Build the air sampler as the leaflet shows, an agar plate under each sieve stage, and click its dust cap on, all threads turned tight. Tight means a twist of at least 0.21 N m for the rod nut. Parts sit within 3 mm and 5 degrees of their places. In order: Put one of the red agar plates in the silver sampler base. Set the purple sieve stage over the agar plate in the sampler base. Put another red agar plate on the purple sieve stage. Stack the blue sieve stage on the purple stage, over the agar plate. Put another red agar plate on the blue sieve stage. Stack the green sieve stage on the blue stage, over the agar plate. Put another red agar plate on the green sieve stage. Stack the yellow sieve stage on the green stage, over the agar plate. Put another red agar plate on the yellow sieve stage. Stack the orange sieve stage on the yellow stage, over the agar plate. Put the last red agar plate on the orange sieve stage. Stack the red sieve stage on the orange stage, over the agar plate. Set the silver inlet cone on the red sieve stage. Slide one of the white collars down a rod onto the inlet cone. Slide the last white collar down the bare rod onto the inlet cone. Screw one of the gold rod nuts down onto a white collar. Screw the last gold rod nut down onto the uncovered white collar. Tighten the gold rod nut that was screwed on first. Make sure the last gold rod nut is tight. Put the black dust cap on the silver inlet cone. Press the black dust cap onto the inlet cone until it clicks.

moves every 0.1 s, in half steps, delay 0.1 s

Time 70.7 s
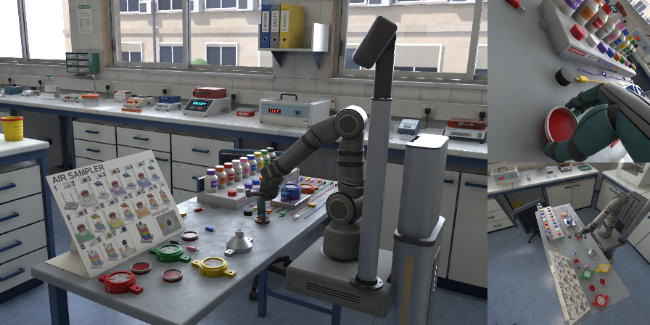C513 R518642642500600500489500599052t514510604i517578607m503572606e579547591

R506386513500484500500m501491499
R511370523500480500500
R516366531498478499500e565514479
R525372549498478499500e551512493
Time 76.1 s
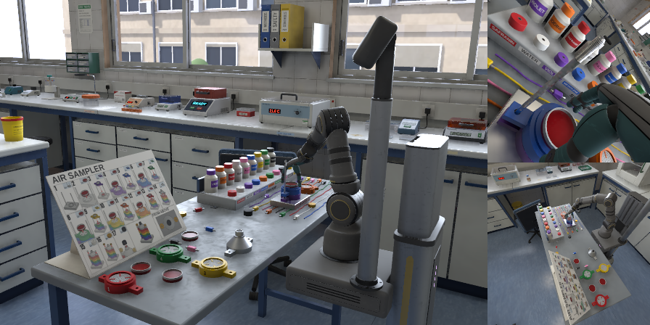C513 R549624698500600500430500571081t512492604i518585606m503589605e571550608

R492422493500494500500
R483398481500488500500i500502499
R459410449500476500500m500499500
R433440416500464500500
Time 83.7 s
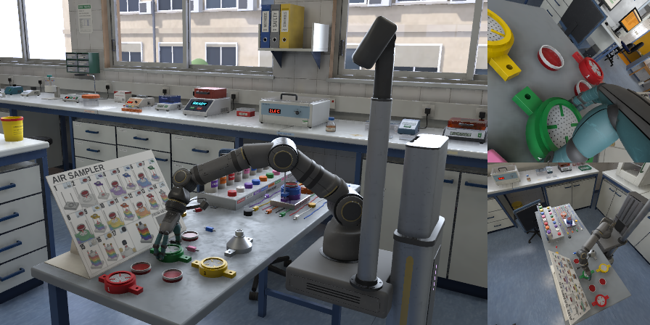C513 R446643570500600500454500411080t513493604i518586605m503584605e530572590

Ri500503499
Rt500499500i500504499
Ri500505498
Ri500503499
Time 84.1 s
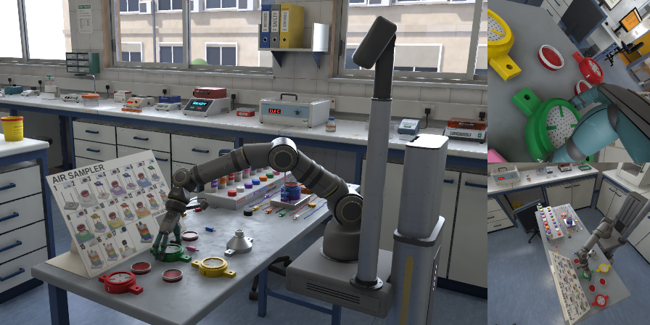C513 R446643571500600500454500411081t512489603i518588604m503590605e530572590

R500490500i500501500
R499484502501500503500
R501484503
R502492505
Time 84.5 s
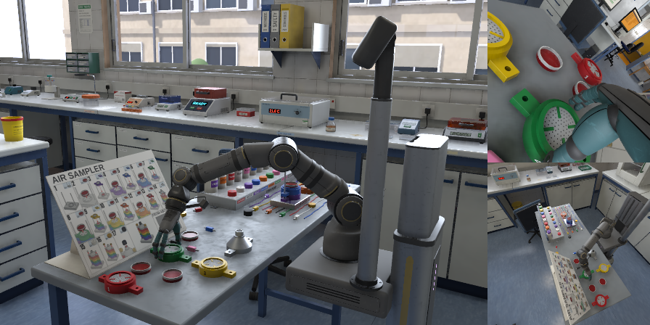C513 R446641571500600500454500411081t512489603i518590604m503590605e530572589

R502500505
R501508504
R501510503
R502510501
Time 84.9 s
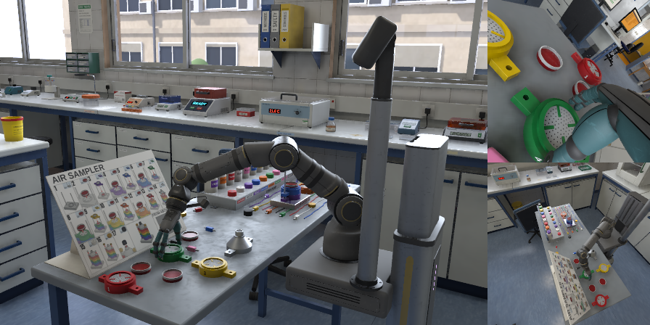C513 R446642571499600501454500411081t512489603i518589604m503590605e531572590

hold
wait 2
Rt500503501i500494501m500497500
Rt500505501i500492501m500495500
Ri500493501m500495500
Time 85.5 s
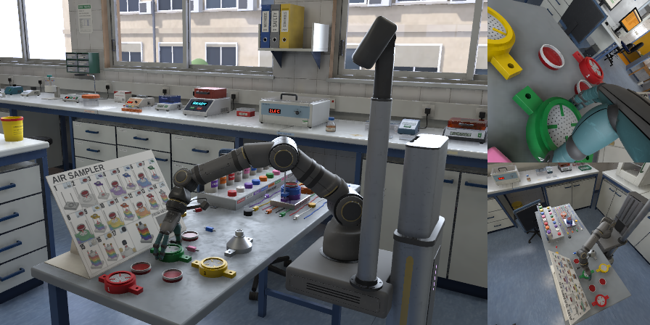C513 R447643571499600501454500411081t513490603i518587605m503589605e530572590

Rt500504501i500499500m500495500
Rt500501500m500495500
Rm500495500
Rm500495500
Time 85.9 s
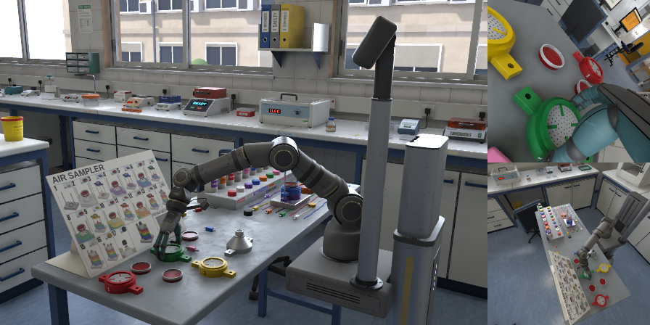C513 R447643571499600501454500411077t513492604i518584605m503582605e530572590

Rt500506502i500496501m500499501
Rt500512502i500493501m500499500
Rt500514502i500493501m500498500
Rt500512502m500497500
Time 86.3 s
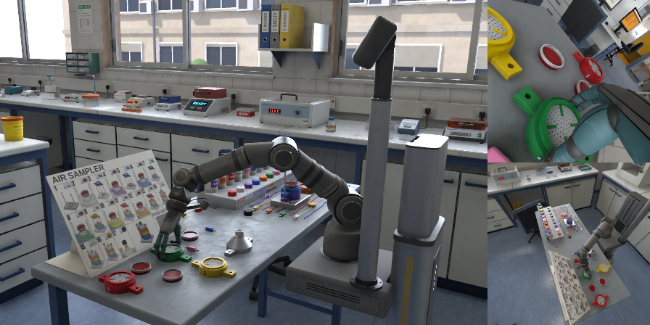C513 R447643571499600501454500411074t513495604i518583605m503582605e530572590

Ri500492501m500496500
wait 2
Rt500505501i500496501m500498500
Rt500501500i500501500m500501500
Rt500499500i500501500
Rt500499500i500502500m500502500
Rt500499500i500502500m500503500
Rt500498500i500502500m500503500
Rt500497499i500504499m500506500
hold
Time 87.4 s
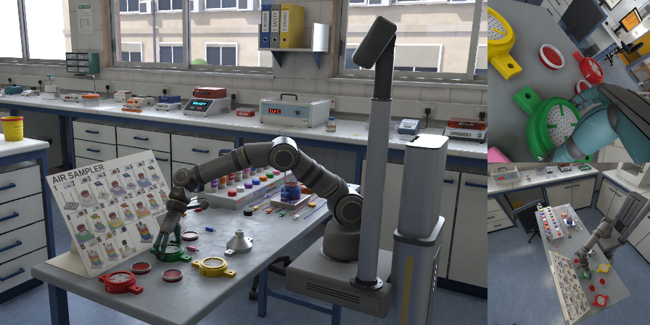C513 R447643571499600501454500411081t512491604i518587605m503585605e530572590

hold
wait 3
R499494502
R499486502498500499500
R501482503
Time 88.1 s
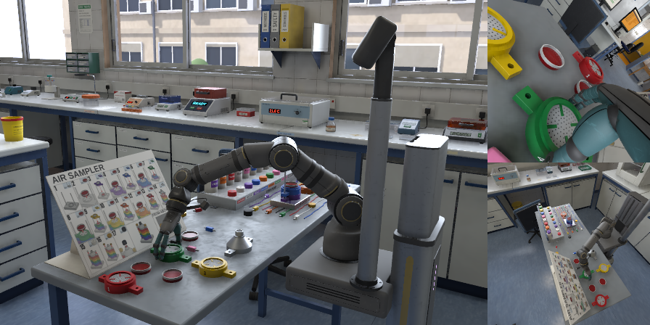C513 R446643571499600501454500411081t512489603i518589604m503590605e530572590

R502486505
R502494505
R502506505
R501510503
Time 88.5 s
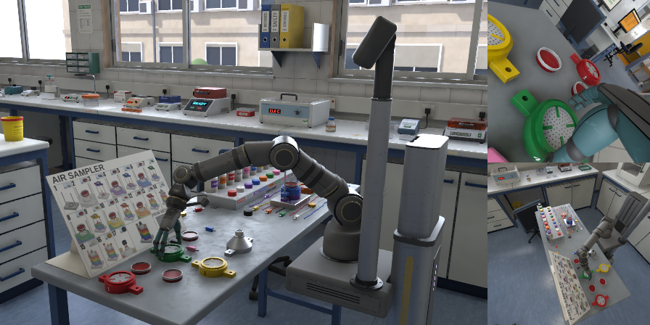C513 R447640571500600500454500411081t512489603i518589604m503590605e531571590

R501510503
R502506501
hold
hold
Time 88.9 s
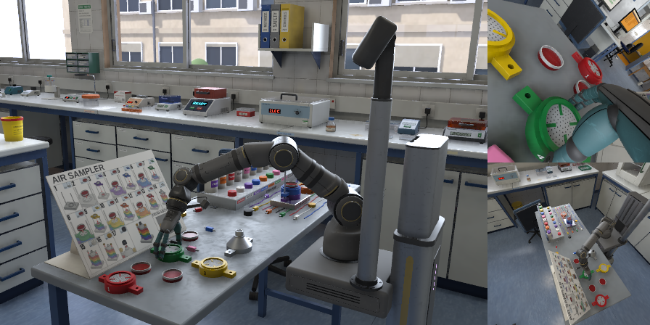C513 R447642571500600500454500411081t512489603i518589604m503590605e530572590

hold
Rt501504501i500497501m500499500
Rt501510501i500491501m500495500
Rt500509501
Rt500507500i500499500m500495500
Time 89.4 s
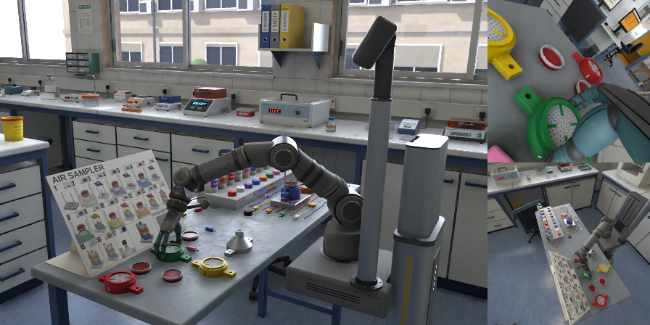C513 R447642571500600500454500411078t513495604i518584605m503587605e530572590

Rt500501501m500495500
R499498502m500495500
Rt500506501i499493501m500499500
Rt500513501i499491501
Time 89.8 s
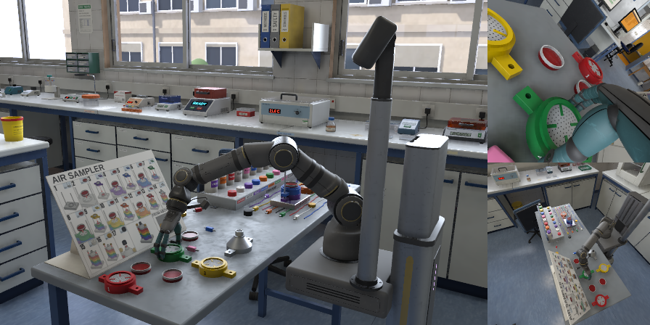C513 R447642571500600500454500411077t513495604i518585605m503583605e530572590

Rt500516501i499491502m500499501
Rt500514501m500497501
Rt500512501i500490502
hold
Rm501496500
hold
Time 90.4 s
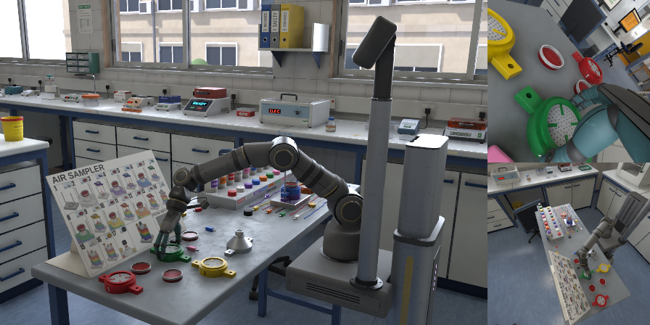C513 R447642571500600500454500411074t513497604i518584605m503583606e530572590

Rt500513501
R503482503500502500500t501519501i499486502m500495500
R502458505500506500500t501521500i499485501m500494500
R508420513500514500500t501522500
R517390523500524500500
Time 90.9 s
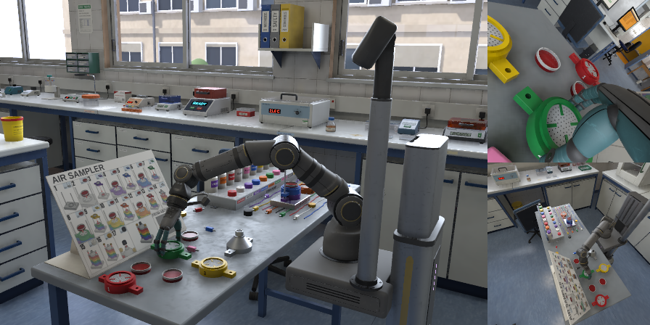C513 R447638572500600500452500412073t513498604i518584605m503583606e531571590

R532374541500532500500i499485502
R547376559500536500500
R559390579500536500500
R567404592500536500500
